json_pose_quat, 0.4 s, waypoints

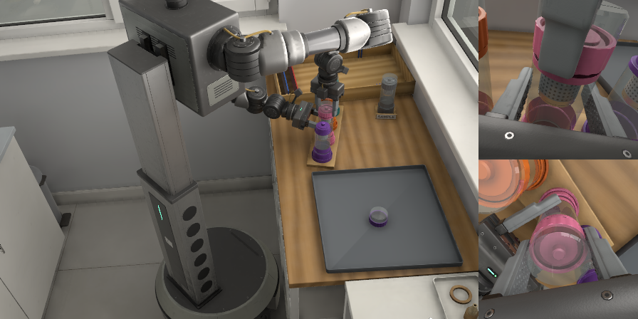R 460 -222 159, 0 0 -100, 19 -98 0, 56. L 462 -228 103, 43 -89 -16, -90 -44 -1, 55. Base. Camera -691 -1180 1305, 45 59 -68, 74 -67 -9
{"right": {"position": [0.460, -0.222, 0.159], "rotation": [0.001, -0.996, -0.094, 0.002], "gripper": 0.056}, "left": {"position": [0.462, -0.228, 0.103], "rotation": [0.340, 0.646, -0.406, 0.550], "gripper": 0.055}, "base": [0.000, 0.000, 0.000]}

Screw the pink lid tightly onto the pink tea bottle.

{"right": {"position": [0.460, -0.223, 0.159], "rotation": [0.002, -0.974, 0.226, 0.002], "gripper": 0.047}, "left": {"position": [0.462, -0.228, 0.102], "gripper": 0.050}}
